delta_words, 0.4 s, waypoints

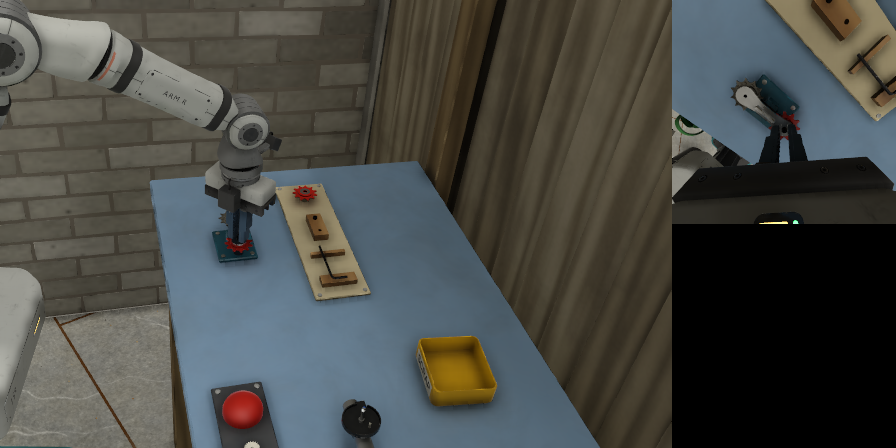R -79 847 1037, 0 100 1, 90 1 -44, 11. Camera 910, 7 61 79, 99 -11 0

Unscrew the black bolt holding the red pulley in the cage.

R right 1 down 3 cw 3 close 11
